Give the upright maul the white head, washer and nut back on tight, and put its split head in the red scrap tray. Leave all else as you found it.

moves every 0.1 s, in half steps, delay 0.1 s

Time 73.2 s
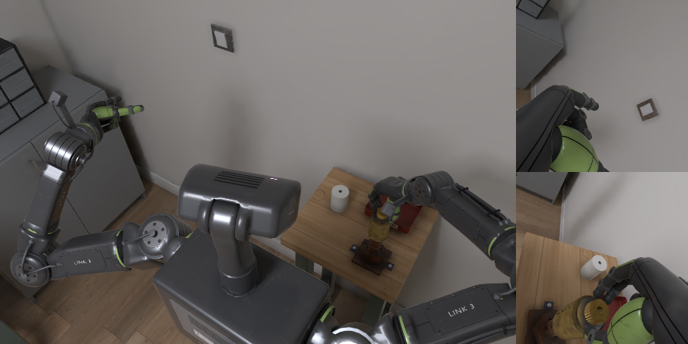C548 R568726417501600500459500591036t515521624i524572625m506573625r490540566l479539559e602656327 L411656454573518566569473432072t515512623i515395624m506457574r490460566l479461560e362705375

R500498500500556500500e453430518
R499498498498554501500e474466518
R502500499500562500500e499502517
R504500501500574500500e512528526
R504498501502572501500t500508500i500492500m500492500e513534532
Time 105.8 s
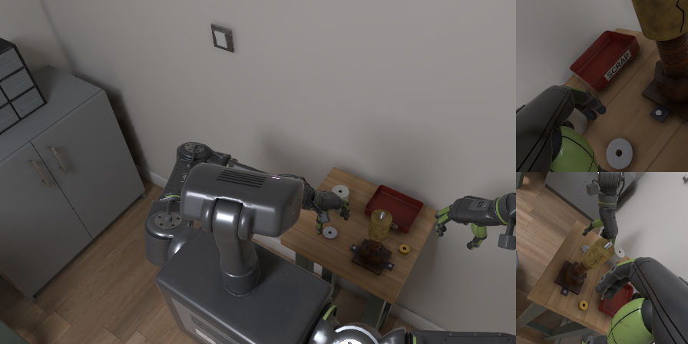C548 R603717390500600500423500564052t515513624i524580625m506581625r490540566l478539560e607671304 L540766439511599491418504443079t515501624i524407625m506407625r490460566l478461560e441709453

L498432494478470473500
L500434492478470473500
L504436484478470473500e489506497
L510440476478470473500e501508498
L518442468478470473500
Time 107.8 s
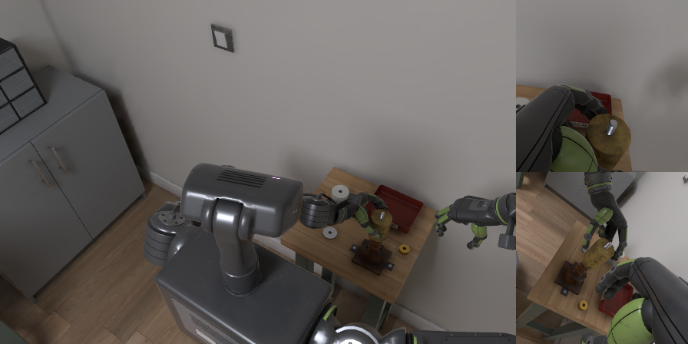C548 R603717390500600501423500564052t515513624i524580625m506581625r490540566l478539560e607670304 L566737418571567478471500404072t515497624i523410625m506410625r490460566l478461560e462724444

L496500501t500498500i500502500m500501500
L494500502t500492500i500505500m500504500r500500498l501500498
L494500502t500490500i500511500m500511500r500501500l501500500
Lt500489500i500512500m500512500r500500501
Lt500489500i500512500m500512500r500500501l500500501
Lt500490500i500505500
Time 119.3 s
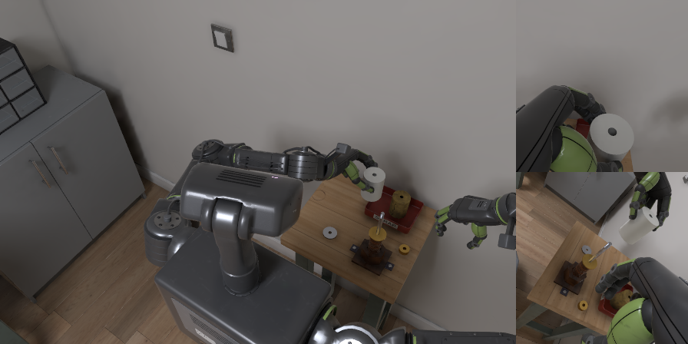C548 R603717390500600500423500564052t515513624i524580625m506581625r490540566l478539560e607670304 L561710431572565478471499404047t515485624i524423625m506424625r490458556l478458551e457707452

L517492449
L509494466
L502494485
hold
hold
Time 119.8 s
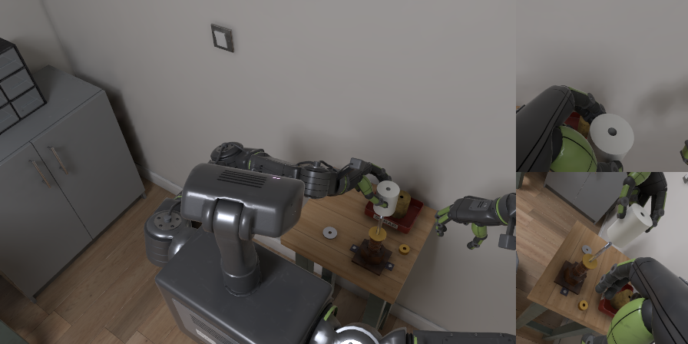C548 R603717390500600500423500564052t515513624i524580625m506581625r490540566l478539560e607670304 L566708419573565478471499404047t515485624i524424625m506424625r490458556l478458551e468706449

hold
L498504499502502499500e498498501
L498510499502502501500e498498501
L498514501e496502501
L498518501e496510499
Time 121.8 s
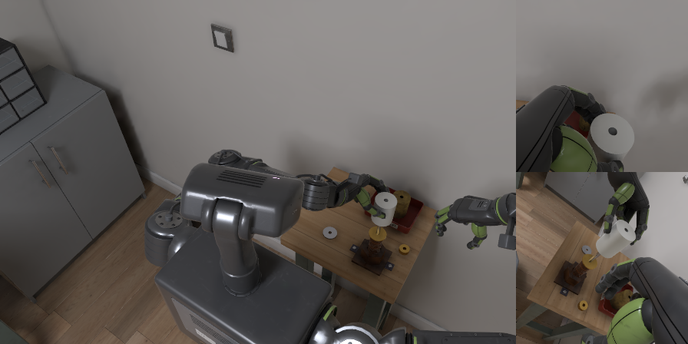C548 R603717390500600501423500564052t515513624i524580625m506581625r490540566l478539560e607670304 L566722419572566478470500405047t516485624i524423625m507424625r490458556l478458551e465712448

L498546499e491520496
L498544499e490524495
L498542499e491526492
L496534499e490520495
L496524499e493514496
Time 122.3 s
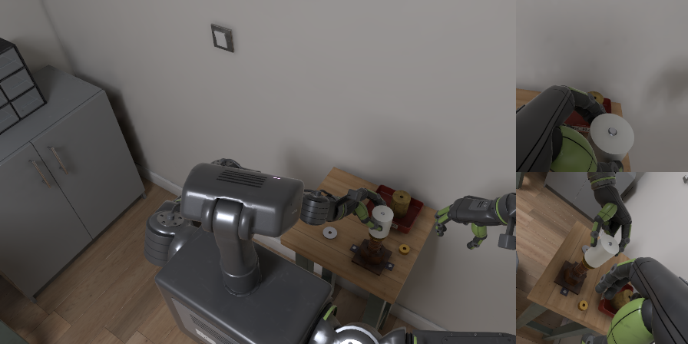C548 R603717390500600500423500564052t515513624i524580625m506581625r490540566l478539560e607670304 L566735419572566479471501404047t516485624i524423625m507424625r490458556l478458551e462719446

L498514501e496506499
L498508501t501482498i499509499m499508499
Lt500494500i500503500m500503500
Lt500501500i500499500m500499500
Lt500503500i500497500m500497500
Lt500505500i500495500m500495500
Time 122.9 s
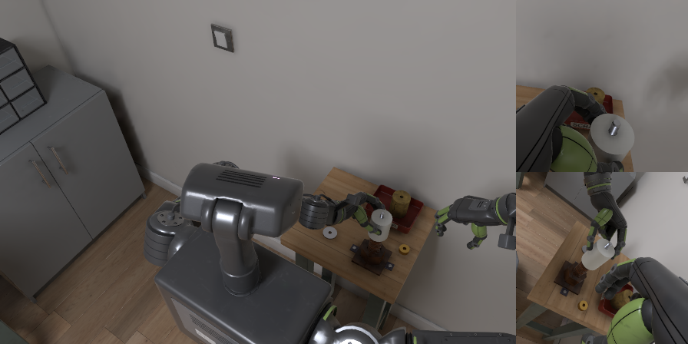C548 R603717390500600501423500564052t515513624i524580625m506581625r490540566l478539560e607670304 L566738419572566479471501404049t516487625i524423626m506423625r490458556l478458551e461721446

Li500494500m500494500r500501502l500501501
Lt499502500i500496500m500496500r500502506l501503503
Lt499500500r500500505l500501504
Lt499505500i500494500m500494500r500501503l500501503
L494494500t500509500i500490500m500490500r500500502l500500502
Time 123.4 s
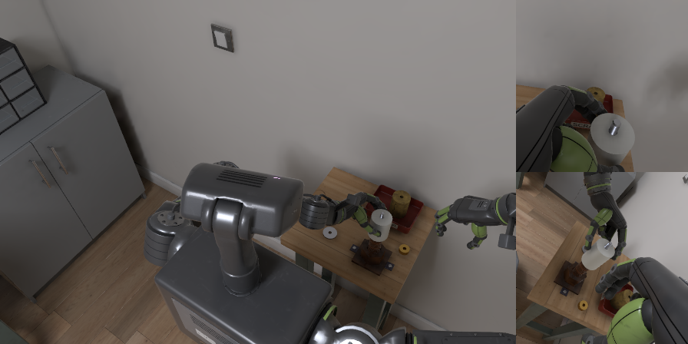C548 R603717390500600500423500564052t515513624i524580625m506581625r490540566l478539560e607670304 L566738419572566479471501404059t515491625i524416626m506417625r490459561l478460555e461721446

L486492502r500500502l500500502
L469490509r500499503
L452488514r500500502l501500502
L433486519r500500502
L425486520l500500502e425484520
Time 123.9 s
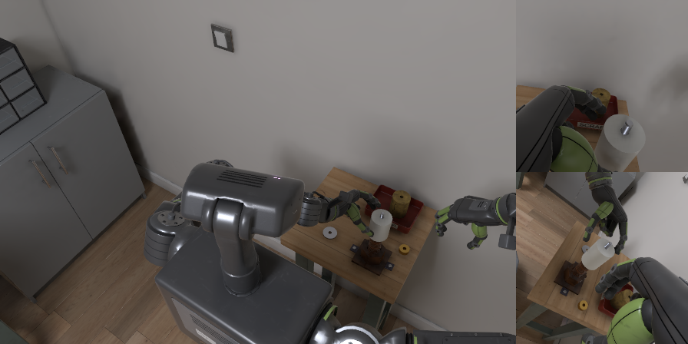C548 R603717390500600501423500564052t515513624i524580625m506581625r490540566l478539560e607670304 L560736421572566479471501404078t515500625i524407626m506407625r490459564l478460557e455721447

L436490516r500501501l500500502
L456492513r500501501
L478496504
L492498500
hold
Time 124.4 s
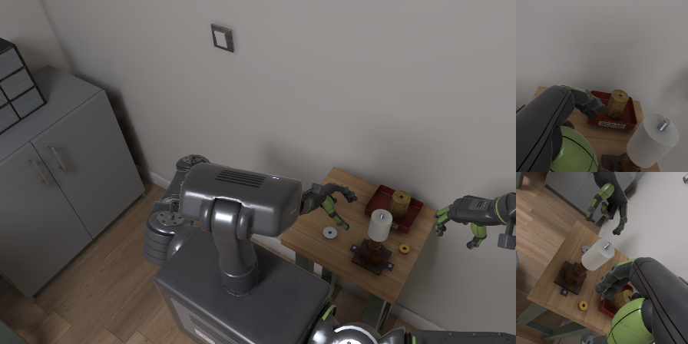C548 R603717390500600501423500564052t515513624i524580625m506581625r490540566l478539560e607670304 L546734425572566479471501404078t515500625i524407626m506407625r490460566l478461560e441718450

hold
hold
Lt500501500i499498500m500505499
Lt500505500i496494500m499526491
Lt500509499i493490499m499541473
Lt500510498i493491498m500541460
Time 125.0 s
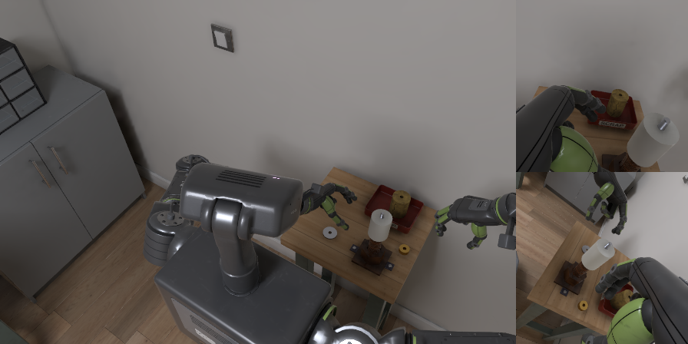C548 R603717390500600500423500564052t515513624i524580625m506581625r490540566l478539560e607670304 L546734425572566479471501404077t515502625i523404626m506416623r490460566l478461560e441718450

Lt500508498i497494498m499524462
Lm500510476
Lt500502500i498497499
Lm501500495
Li498497499
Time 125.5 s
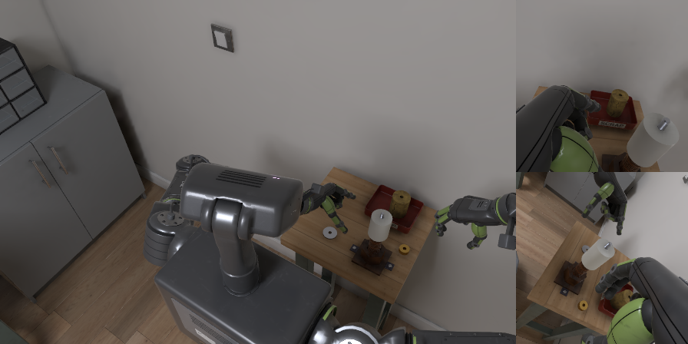C548 R603717390500600501423500564052t515513624i524580625m506581625r490540566l478539560e607670304 L546734425572566479471501404071t515513623i517397625m506457577r490460566l478461560e441718450

hold
L498500501500502500500t500494501i500505501
L497504503503506503500t500488501i500512501
L494512508507510508500t500486501i500512501
L492522515513518517500t500488498i500509499
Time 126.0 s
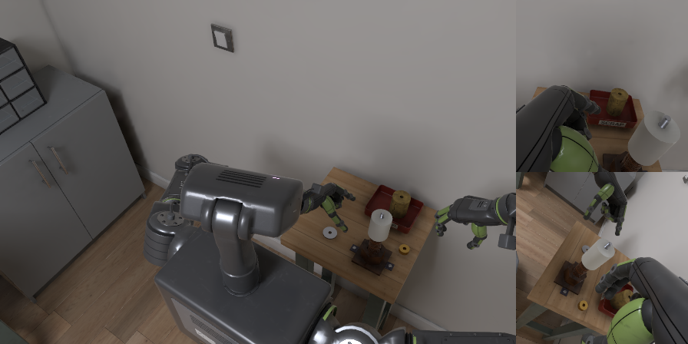C548 R603717390500600501423500564052t515513624i524580625m506581625r490540566l478539560e607670304 L546735425570568478468502405058t515504624i515405626m507456574r490460566l478461560e440718450

L490532522519526524500t500489492i500510490
L490536524522530525500t500487483i500512484
L488540524524530526500t501490486i501510486e493464510
L488540524525532528500t499497499i500503499m500500499r500500499l500500499
L488542524523532529500t500499497i500501496m499500500r499500500l501500500
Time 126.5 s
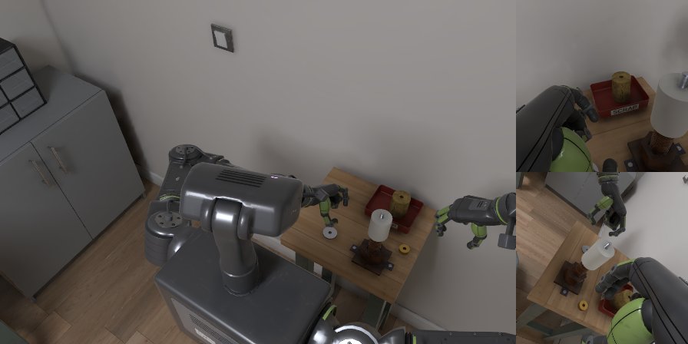C548 R603717390500600500423500564052t515513624i524580625m506581625r490540566l478539560e607670304 L543746431546586478444509418031t516485609i516422611m507456574r490460566l478461560e437710453

L490546522523532529500t500498499i500502499r500500499
L491550519522530527500t500491495i501508495m500500497r500499498l500500498
L492560517522528525500t500500497i500500498m500500501r500500501l500501500
L492570515521528523500t500499500i501502498m501500500r500499500e525496501
L493574512519526524500t500504499i499496499m500500502r500500502l500500501
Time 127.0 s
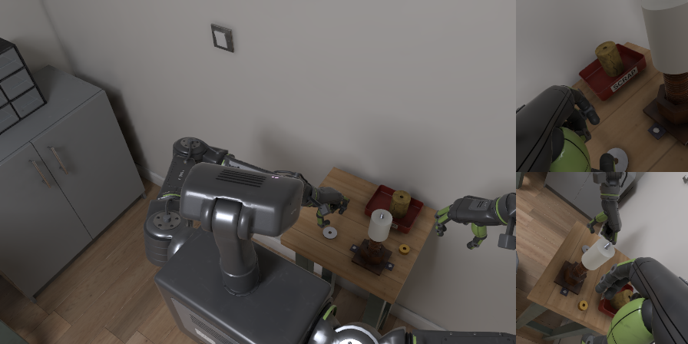C548 R603717390500600500423500564052t515513624i524580625m506581625r490540566l478539560e607670304 L540762437516598488420506440025t516481608i516425608m506456573r490460565l479461559e440705454

L495570512518522520500
L494556508513516515500
L493536504509510510500i500499500
L496514501
hold
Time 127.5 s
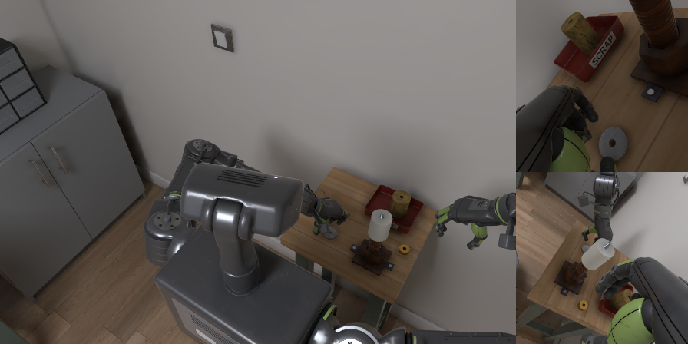C548 R603717390500600500423500564052t515513624i524580625m506581625r490540566l478539560e607670304 L538777440500600500411500454029t516484607i516423608m506456574r490460566l478461559e446707453

hold
L498504501
L498512501
L499518498
L499520498
L498518499
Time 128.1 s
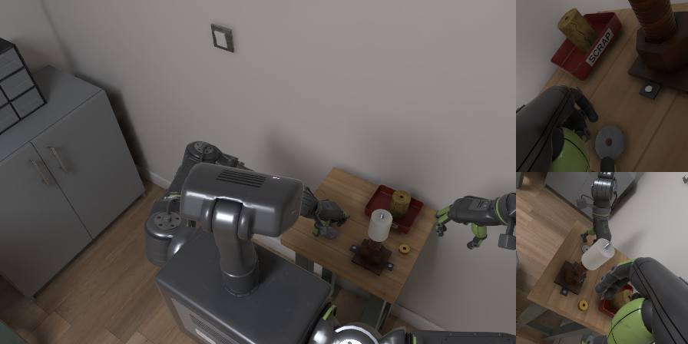C548 R603717390500600501423500564052t515513624i524580625m506581625r490540566l478539560e607670304 L539780440500600500411500454029t516484607i516423608m506456574r490460566l478461559e447709453

L496514499
L498510501
L498504501
L498500499
Lt501495499i501505500
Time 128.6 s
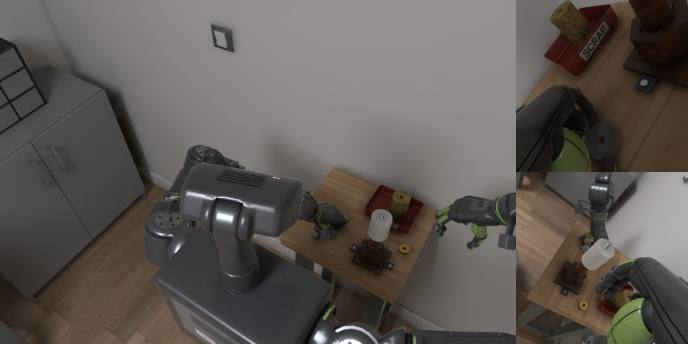C548 R603717390500600500423500564052t515513624i524580625m506581625r490540566l478539560e607670304 L539784440500600500411500454029t516484607i516423608m506456574r490460566l478461559e447712452

hold
Li501505500
L498498501t500498500i500505500
Lt499500500i500502499m500500499r500500499
Lt500497499i500504498m500500497r500500497l501500497
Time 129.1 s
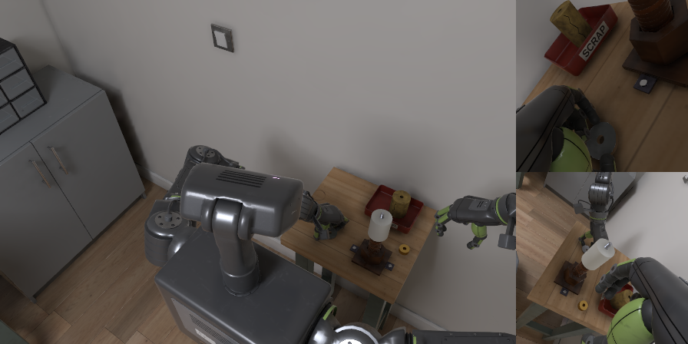C548 R603717390500600501423500564052t515513624i524580625m506581625r490540566l478539560e607670304 L539784440500600500411500454024t517481607i517427608m506456574r490460566l478461559e447712452

hold
L498496499t501496499m500500497r500500497
L498492499t500497499i501504499m500500497r500500497l500500498
L498484499t500498499i501503499m500500497r500500497l500500498
L498478501m500500497l500499498e502480506
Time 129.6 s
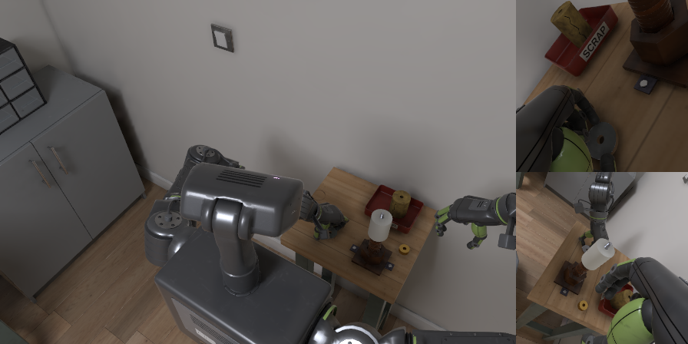C548 R603717390500600500423500564052t515513624i524580625m506581625r490540566l478539560e607670304 L539783440500600500411500454024t517480607i517427608m506456570r490460562l479461556e447712452

L498472501r500499498e502478506
L498470499r500499499
L496474499
L496482499
L498490501500502500500t499497499i500504499
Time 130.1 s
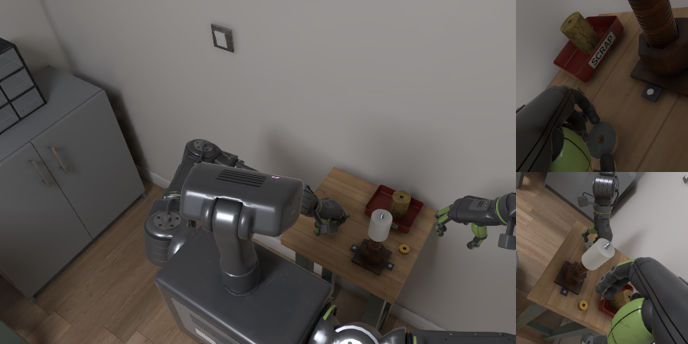C548 R603717390500600501423500564052t515513624i524580625m506581625r490540566l478539560e607670304 L539777440500600500411500454024t517480607i517427608m506456567r490459560l479460554e447707453

Lm500500499r500499499l500500499
Lt499496499i500505499
Lm500499498r499499498l500499499
L498494499l500499499
L501482496
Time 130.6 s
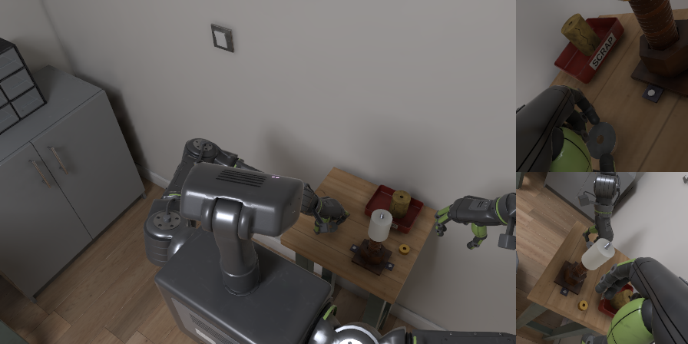C548 R603717390500600500423500564052t515513624i524580625m506581625r490540566l478539560e607670304 L539776441500600500411500454024t516480607i516427608m506456566r490458559l478459553e446707454

L502466493
L507442490
L511420488e514458506
L515404485e519442507
L515400485
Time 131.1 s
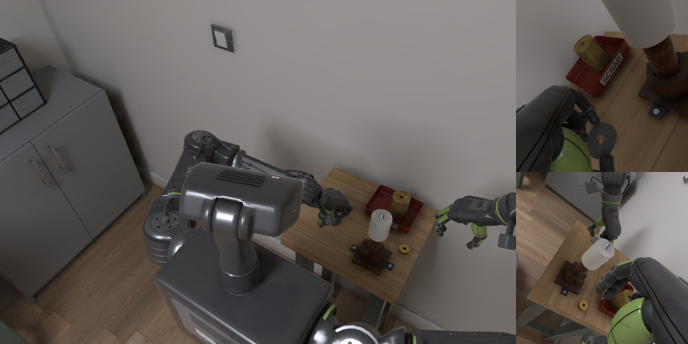C548 R603717390500600500423500564052t515513624i524580625m506581625r490540566l478539560e607670304 L542762438500600500411500454024t516480607i516427608m506455565r490458558l478459553e448700455

L516398485
L516396485
L516398485
L518402482e529440492
L524416476
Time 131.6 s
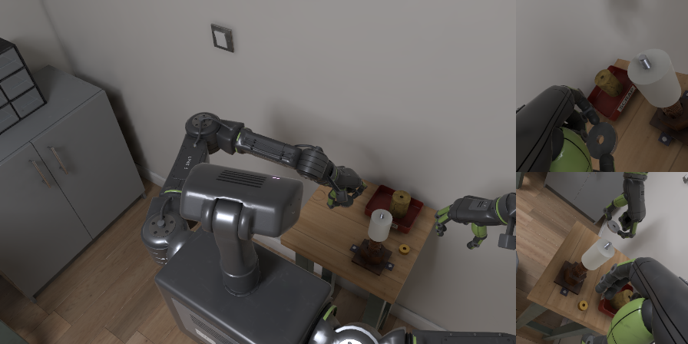C548 R603717390500600501423500564052t515513624i524580625m506581625r490540566l478539560e607670304 L547734434500600500411500454024t516480607i516427608m506455565r490458558l478459553e453685455

L533432472
L545456462
L556474455
L558486454
L552490458
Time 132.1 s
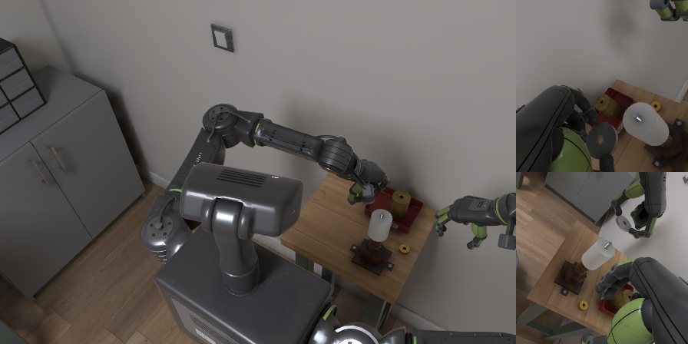C548 R603717390500600500423500564052t515513624i524580625m506581625r490540566l478539560e607670304 L560720424500600499411500454024t516480607i516427608m506455565r490458558l478459553e467676450

L537492469
L521494479
L507496490
hold
hold
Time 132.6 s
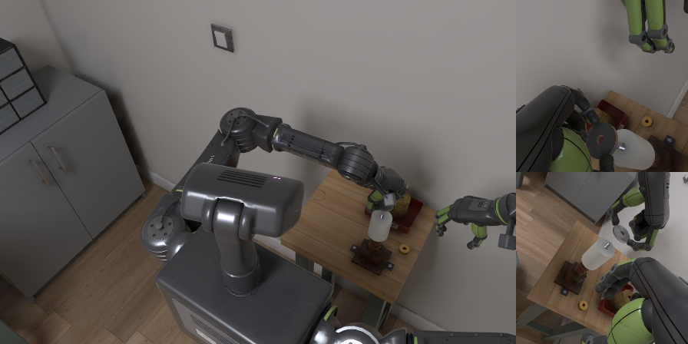C548 R603717390500600501423500564052t515513624i524580625m506581625r490540566l478539560e607670304 L568719418500600500411500454024t516480607i516427608m506455565r490458558l478459553e478675445

hold
L498508499e505498496
L498518499
L498526499
L498530499
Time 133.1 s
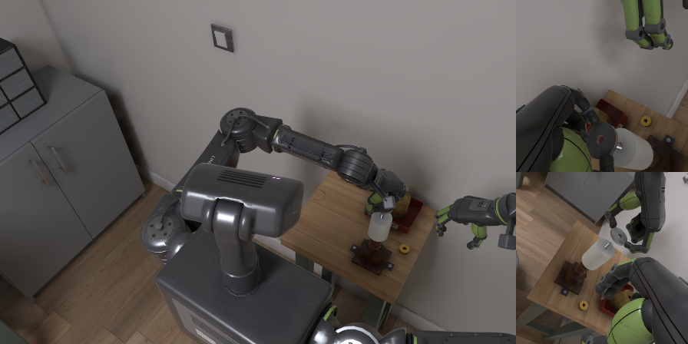C548 R603717390500600501423500564052t515513624i524580625m506581625r490540566l478539560e607670304 L568723418500600499411500454024t516480607i516427608m506455565r490458558l478459553e478676445

L498524501
L496516499
L496514499
L496514499
L498516499
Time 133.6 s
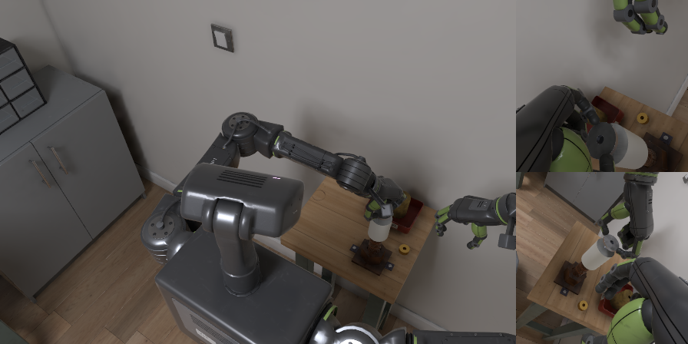C548 R603717390500600501423500564052t515513624i524580625m506581625r490540566l478539560e607670304 L568729418500600500411500454024t516480607i516427608m506455565r490458558l478459553e478679446

L498516501
L498514501
L496510499
L496504499
hold
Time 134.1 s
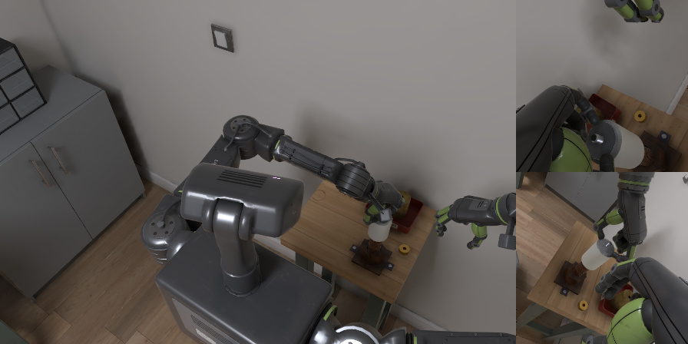C548 R603717390500600501423500564052t515513624i524580625m506581625r490540566l478539560e607670304 L568733418500600500411500454024t516480607i516427608m506455565r490458558l478459553e479682446

hold
Lt500498499i500502499
Lt500499500i500501500
Lt499502500i500498500
Lt499504500i499496500
hold
Lm500500502r500501502l500501501
Lt501501500i500499500m500501505r500502503l501502503
Lt501500500m500501507r500502504l500501502
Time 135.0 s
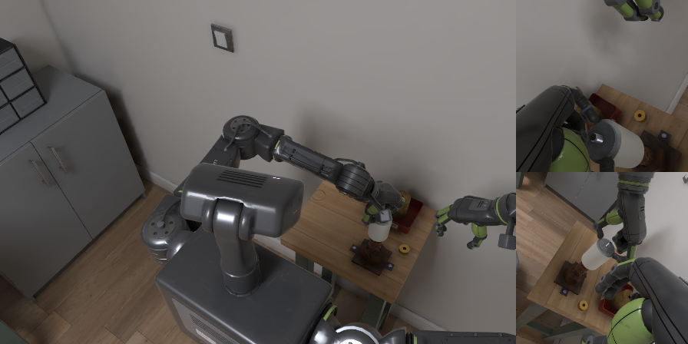C548 R603717390500600500423500564052t515513624i524580625m506581625r490540566l478539560e607670304 L568733418500600500411500454030t515484607i516423608m506455566r490458558l478459553e478682446

Lr501502503l500500502
Lm500500504r501501503l500500502
L498496499r500500502
L498492499r500499503l501501504
R495504504500502500500t500503500i500499500m500499500 L498482501r500500502l500500502
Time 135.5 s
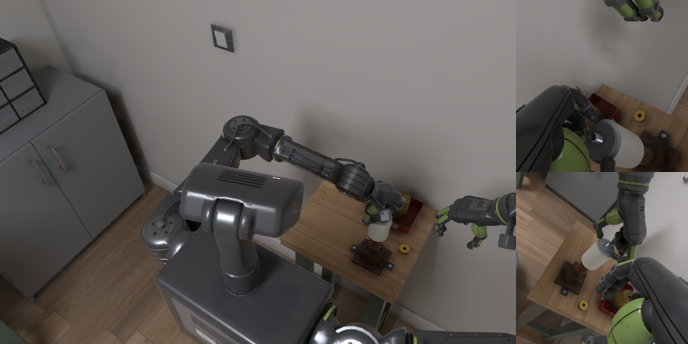C548 R603717390500600500423500564052t515513624i524580625m506581625r490540566l478539560e607670304 L568733418500600500411500454030t516484607i516422608m506456573r490461564l478460557e479682446

R491514513500504500500t501509500i500496500m500496500r500500499l501500499 L496472501r500500502l500500502
R485530527500508500500t500503500i500499500m500499500r499500500l501500500 L492462502499498498500t499506508i499491513r500500501l500500501
R479548543500512500500t500510499i500495500m500495499r500500498l500500499 L485456506494496495500t500513516i499479518e481480507
R476562555500516500500t500502500i500498500m500498500r500500501l500500501 L470460517487494491500t497525515i500477513e459486518
R475570564500518500500t500509499i500495500m500495500r500500498l500500499 L449470532479490483500t500521508
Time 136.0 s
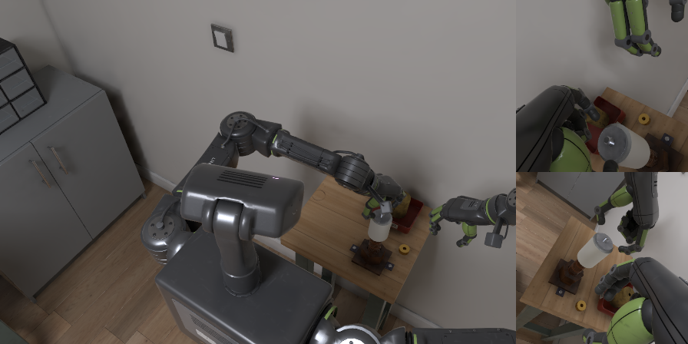C548 R601724396500600500427500568044t515519624i524578625m506578625r490540565l479539559e608671309 L567725418502600498412501453041t516489615i515411621m506456574r490460566l478461560e476678446

R473572564500520500500t500495501i500500501m500500501r500500501l500500501 L433482540471486477500t501514501i500493499
R472574560502518499500i500501500e500512558 L424488547467484474500t501506499i500496499
R477574550502516499500 L420492546465484473500
R483574540502514499500t500497500m500501500 L420494546465484473500
R488574531502512499500 L422496546465484473500
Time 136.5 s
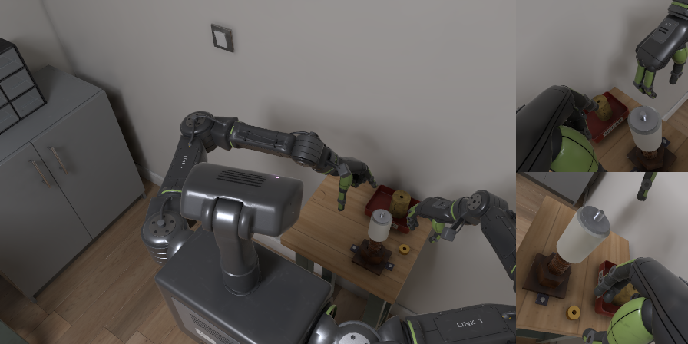C548 R594747413500600499440500580043t515518625i524576625m506576625r490540566l478539560e608677326 L548720430528592471421505439071t515512623i515397625m506456574r490460566l478461560e440689456

R490576524502510499500 L422496546463484473500e370536483
R489572520502508499500e496528537 L425496545466484475500e376526474
R490570517500508500500 L427496544467484474500e387520464
R492554517500508500500 L442496536473488479500
R495542510 L459500524479492485500
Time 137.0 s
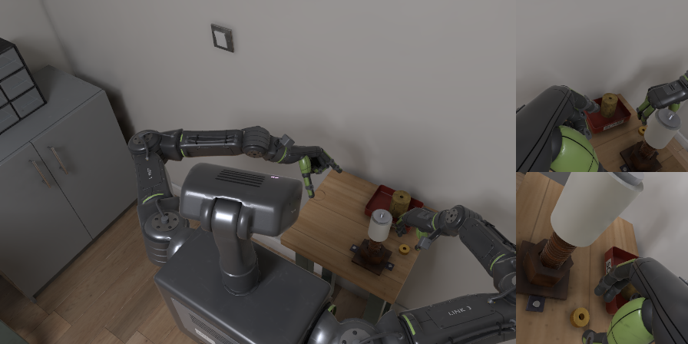C548 R592765420500600500447500585044t515517625i524576625m506576625r490540566l478539560e608683334 L530718441552571452431503428070t515512623i515398625m506456574r490460566l478461560e412695450

R497520505502502499500 L477498513490496493500
L492498502497498497500
hold
hold
L499498498
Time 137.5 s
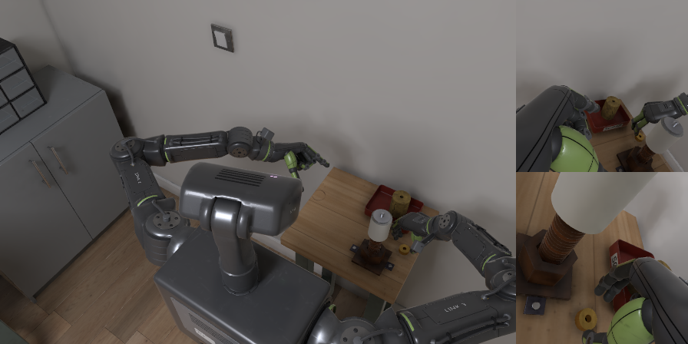C548 R591772421500600500449500586044t515517625i524576625m506576625r490540566l478539560e607687336 L524718445560561448434500425070t515512623i515398625m506456574r490460566l478461560e403696446

hold
R499498498
R501498498
hold
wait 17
R499504498t500501500i500499500m500499500
